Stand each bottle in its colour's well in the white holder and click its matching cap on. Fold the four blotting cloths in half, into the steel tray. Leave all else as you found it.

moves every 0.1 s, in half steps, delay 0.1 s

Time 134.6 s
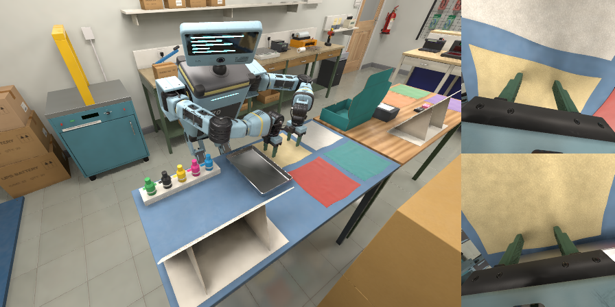C539 R558685476500600500554500416061e492621437 L595685500500600499554500416061e617623574

hold
L500500500
hold
hold
L500502500
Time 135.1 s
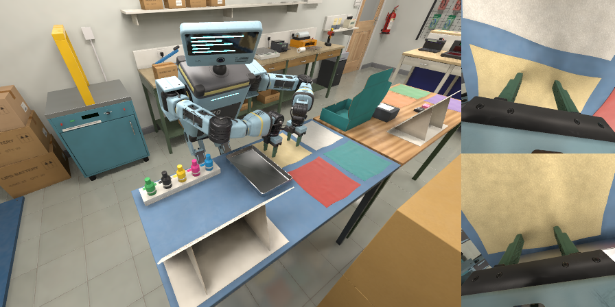C539 R558685476500600500554500416061e492621437 L595685500500600500554500416061e617623573

R500504500 L500504500
R500506500 L500506500
R500506500 L500506500
R498506501 L500504500
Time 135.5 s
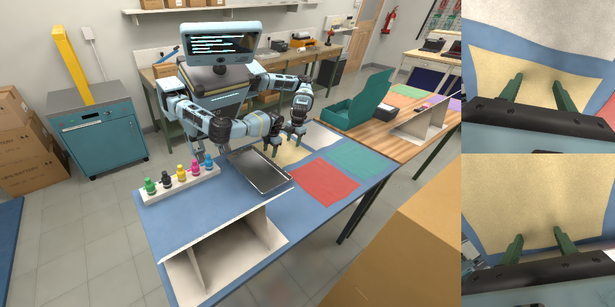C539 R558686476500600500554500416061e492622437 L595686500500600500554500416061e617623573

R498506501 L500504500
R500506500 L500506500
R500506500 L500506500
R500508500 L500506500
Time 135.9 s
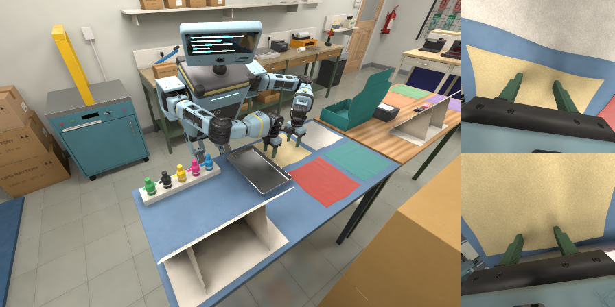C539 R558687476500600500554500416060e491622437 L595687500500600500554500416061e617623573

L500508500
hold
hold
R500506500 L500506500
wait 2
R500506500502502499497 L500506500498500501497
hold
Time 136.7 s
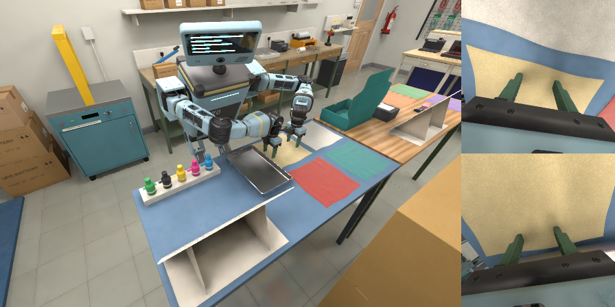C539 R558687476500600499554499416060e491622437 L595687500500600500554500416061e617623573

R500506500501500502497 L500506500500500500500
L502506499500500500497
R500506500500500500497
L502506499500500500497
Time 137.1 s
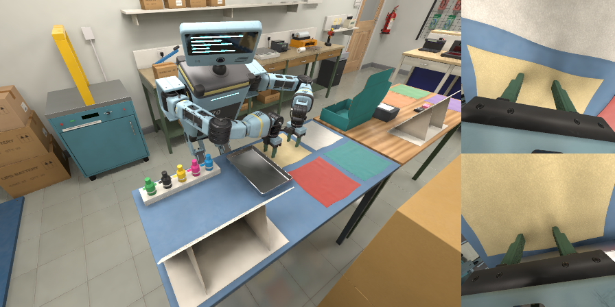C539 R558687476500600500554500416056e491622437 L595687500500600500554500416056e617623573

R500506500501500502497
L500504500500500500497
R500506500500500500497
L500506500500500500497
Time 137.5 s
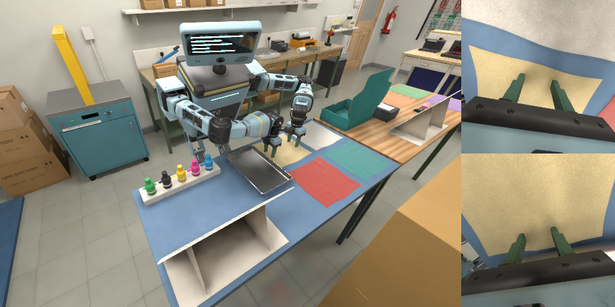C539 R558687476500600500554500416051e491622437 L595687500500600500554500416052e617623573

R500506500501500502497
L500506500500500500497
R500506500500500500497
L502506499500500500497
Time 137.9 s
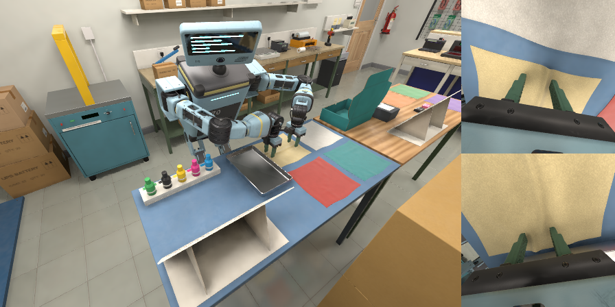C539 R558687476500600500554500416046e491622437 L595687500500600500554500416048e617623573

R498506501501500502497
L502506499498500501497
R500508500500500500497
L500506500500500500497
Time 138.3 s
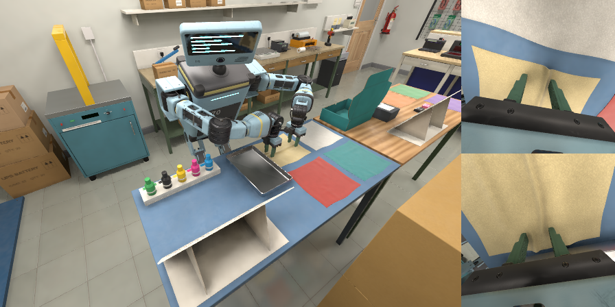C539 R558687476500600500553500415042e491622437 L595687500500600500554500416043e617623573

R500506500501500502497
L502506499500500500497
R500506500500500500497
L502506499500500500497
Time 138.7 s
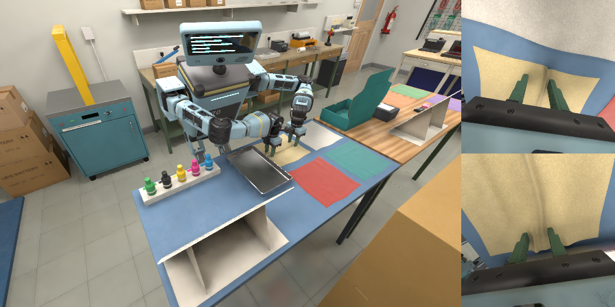C539 R558687476500600500553500415037e491622437 L595687500500600500554500416039e617623573

R498506501501500502497
L501506502500500500497
R499508498501500502497
L501506502500500500497
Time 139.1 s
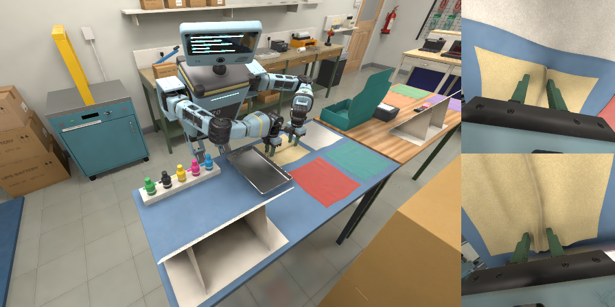C539 R558687476500600500553500415033e491622437 L595687500500600500554500416035e617623573

R498506501500500500497
L502506499500500500497
R500506500501500502497
L502506499500500500497
